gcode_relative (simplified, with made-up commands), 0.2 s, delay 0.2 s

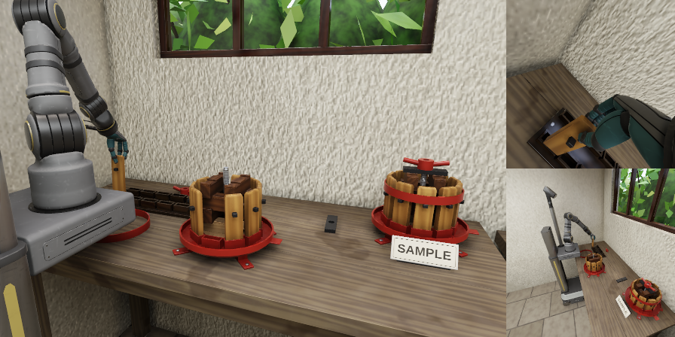R 424 182 170, -3 1 -100, 100 4 -3, 9, tips 12 28 105, 20 49 106, 5 50 105. Base. Camera -474 -676 444, 90 35 -26, 37 -93 0

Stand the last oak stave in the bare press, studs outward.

G91 G1 X-2.4 Y-15.2 Z-0.1 A1.1 B2.9 C1.3 S0.0
